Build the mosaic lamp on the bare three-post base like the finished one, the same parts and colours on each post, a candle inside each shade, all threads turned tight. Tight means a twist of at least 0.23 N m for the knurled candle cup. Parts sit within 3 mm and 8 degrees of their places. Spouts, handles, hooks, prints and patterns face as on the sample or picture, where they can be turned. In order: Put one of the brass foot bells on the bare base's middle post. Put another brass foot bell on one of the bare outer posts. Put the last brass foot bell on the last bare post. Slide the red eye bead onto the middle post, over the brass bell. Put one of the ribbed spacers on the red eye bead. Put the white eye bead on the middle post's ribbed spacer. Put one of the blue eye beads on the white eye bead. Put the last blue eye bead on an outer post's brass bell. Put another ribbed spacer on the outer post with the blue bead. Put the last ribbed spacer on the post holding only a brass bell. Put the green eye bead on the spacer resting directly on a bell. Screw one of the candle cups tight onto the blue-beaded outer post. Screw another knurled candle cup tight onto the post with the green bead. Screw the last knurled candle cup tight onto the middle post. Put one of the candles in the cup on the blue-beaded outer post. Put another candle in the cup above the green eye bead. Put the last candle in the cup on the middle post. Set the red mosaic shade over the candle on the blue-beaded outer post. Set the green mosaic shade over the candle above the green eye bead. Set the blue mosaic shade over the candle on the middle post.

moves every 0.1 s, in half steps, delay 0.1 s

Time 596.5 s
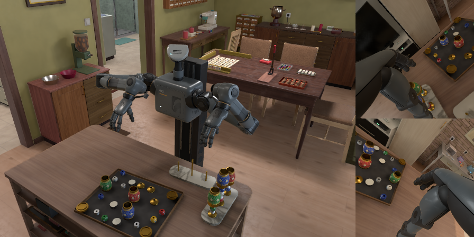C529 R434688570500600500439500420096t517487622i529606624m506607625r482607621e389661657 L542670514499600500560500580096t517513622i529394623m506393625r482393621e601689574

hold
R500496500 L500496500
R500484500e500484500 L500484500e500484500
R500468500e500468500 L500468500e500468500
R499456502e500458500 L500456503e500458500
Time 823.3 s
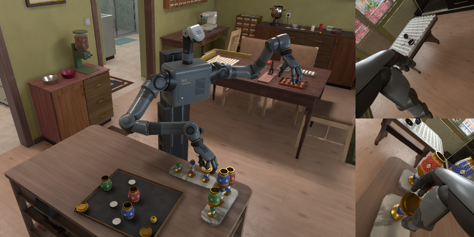C529 R543729531499600499574500433059t517509624i527584625m506584625r487540566e439690574 L665642632500600499452500588096t517513622i529394623m506393625r482393621e635662710

hold
R498502499t500505500i500495500m500495500r500500501
R498504499501504498500
Rt500505500i500495500m500495500
R499500502500502500500t500504500i500495500m500495500
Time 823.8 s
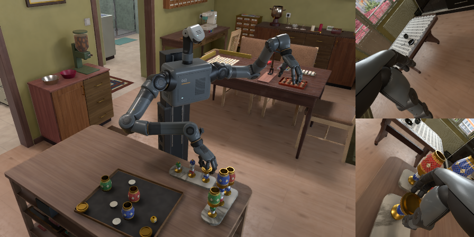C529 R543729530500600500573500431051t517513624i527580625m506580625r487540567e439690575 L665642632500600499452500588096t517513622i529394623m506393625r482393621e635662710

R499502502t500499500i500500501m500498500
R499508502t501513498i500493499m500493498r500500498
R499514502t502528494i499486497m500487496r500500497
R499516502t504539489i498480496m500482494
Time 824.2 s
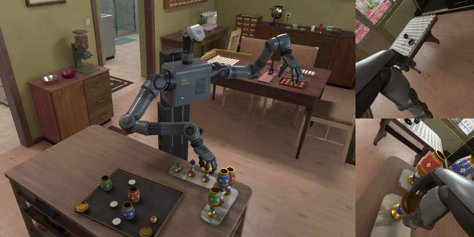C529 R543729530500600499572499431048t517514623i526579625m506578624r487540566e439690575 L666642632500600499452500588096t517513622i529394623m506393625r482393621e635662710

R499516502r500500497
R500516500502502501500t504539489i498480496m500481495r500500497
R500518500502508501500i498479496r500500497
R500520500502514501500r500500497
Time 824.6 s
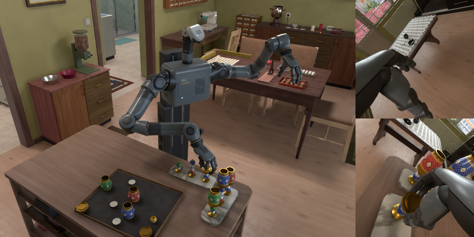C529 R543730531500600499570499429046t516515623i526578624m506577624r487540562e440691575 L665642632500600499452501588096t517513622i529394623m506393625r482393621e635662710

R497520500502518501500
R497520500502522501500t506539488i498481496r500501497
R498520499502522501500
R497520497502522501500
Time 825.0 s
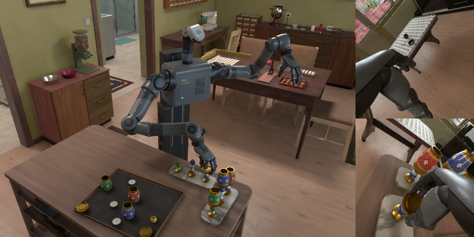C529 R543730531500600499561499421046t512516623i526577624m506578624r487541559e441694576 L665642633500600499452501588096t517513622i529394623m506393625r482393621e635662710

R496520499502520501500t510539488r500501498
R496520499503516503500
R497520497503512503500t511539488m500480494r500501499
R496520499503510500500
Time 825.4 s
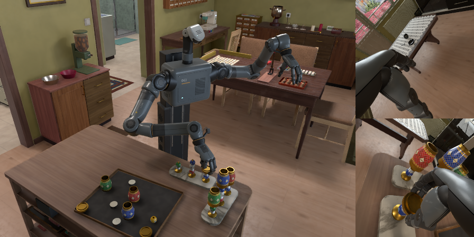C529 R543730531500600499551499414046t512516623i526577624m506578624r487542557e444697577 L665642633500600499452500588096t517513622i529394623m506393625r482393621e635662710

R496522499503508500500
R497520497502508501500
R500502497500498500500t507538489r500501500
hold
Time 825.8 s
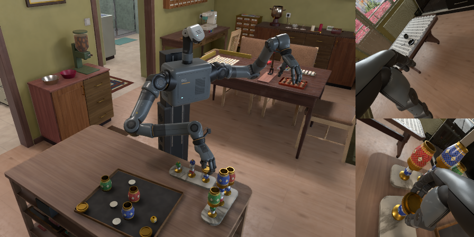C529 R543730531501600499549499413046t513516623i526577624m506578624r487542557e445697577 L665642633500600499452501588096t517513622i529394623m506393625r482393621e635662710

hold
hold
hold
R500502497500498500500t504524495i499488498m500488497
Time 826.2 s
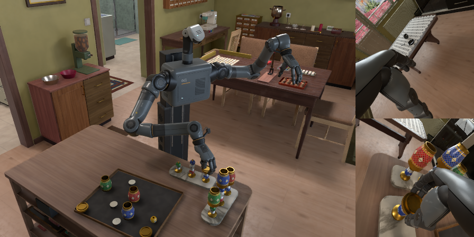C529 R543730531501600499550499414046t513515623i526577624m506578624r486543557e444697577 L666642632500600499452500588096t517513622i529394623m506393625r482393621e635662710

R500498497500494500500t501504500i500498500m500498500
R500498497500492500500t500499500i500501500m500501500
R498498499500492500500t500499500i500502500m500502500
R500490500t500499500i500502500m500502500
